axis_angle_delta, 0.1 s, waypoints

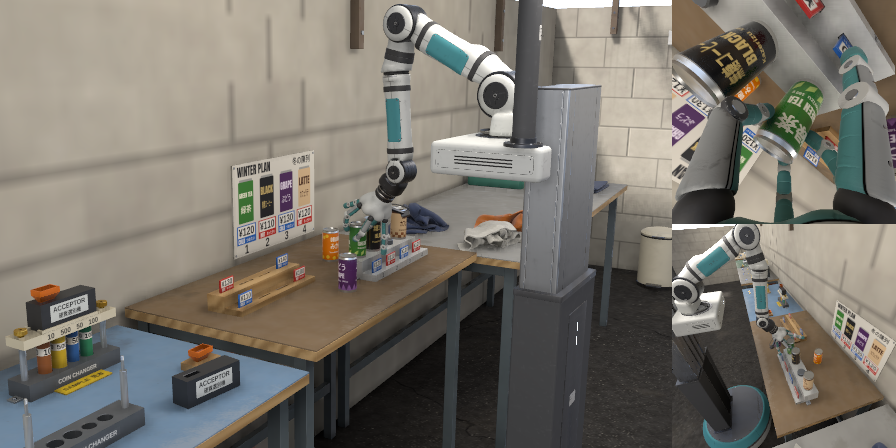R 524 -35 136, 61 -7 -79, 13 99 1, 52, tips 0 -32 147, 94 -30 143, 21 29 147, -20 28 146, -100 -32 140. Base. Camera -679 1888 656, 54 -81 -21, -83 -56 0

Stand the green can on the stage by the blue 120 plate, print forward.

position: 0.0 0.0 -0.1; gripper: 5.2; thumb: 0.0 0.0 0.0; index: 0.0 0.0 0.0; middle: 0.1 -0.1 0.0; ring: 0.1 0.0 0.0; little: 0.0 0.0 0.0
base: 0.0 0.0 0.0
